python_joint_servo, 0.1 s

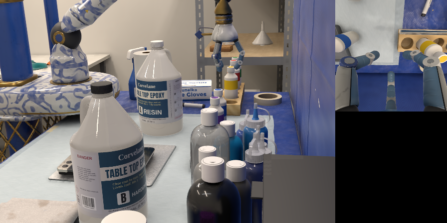R joints 5 46 10 65 -8 68 -55, 649 9 198, 3 0 -100, 50 86 1, 57, tips 0 -36 146, 32 18 147, -32 18 146. Torso joints 579. Base. Camera 755 -1519 503, -20 94 -29, 98 19 -5
arm.servo_j([0.081, 0.802, 0.179, 1.131, -0.139, 1.194, -0.952])
arm.gripper.move(0.057)
arm.move_thumb(0.000, -0.036, 0.146)
arm.move_index(0.032, 0.018, 0.147)
arm.move_middle(-0.032, 0.018, 0.146)
torso.move(0.579)
base.move(0.000, 0.000, 0.000)

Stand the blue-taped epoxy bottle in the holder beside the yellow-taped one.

arm.servo_j([0.175, 0.810, 0.176, 1.122, -0.136, 1.211, -1.051])
arm.move_index(0.032, 0.018, 0.146)
arm.move_middle(-0.031, 0.018, 0.146)
